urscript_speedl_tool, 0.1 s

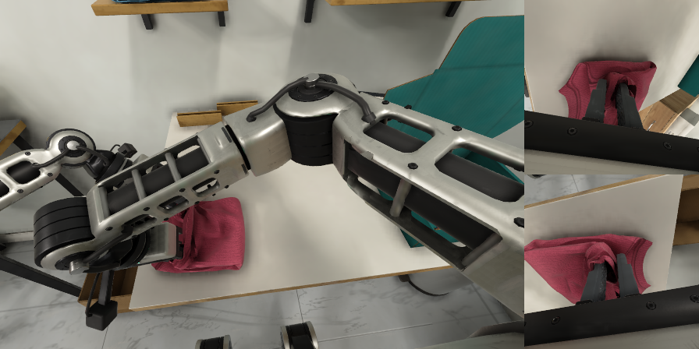R -170 422 157, 14 96 24, -98 17 -12, 16. L -188 422 271, 65 76 -2, 76 -64 9, 16. Base. Head -8 50. Camera 1246, 0 77 64, 100 0 0

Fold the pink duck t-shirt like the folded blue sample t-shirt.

speedl(in_tool([0.003, -0.001, -0.026, -0.14, 0.01, 0.03]), a=5) # right
rq_move(218) # right
speedl(in_tool([-0.001, -0.001, -0.030, 0.00, 0.00, 0.00]), a=5) # left
rq_move(219) # left
set_base([0.000, 0.000, 0.00])
set_head([0.00, 0.00])
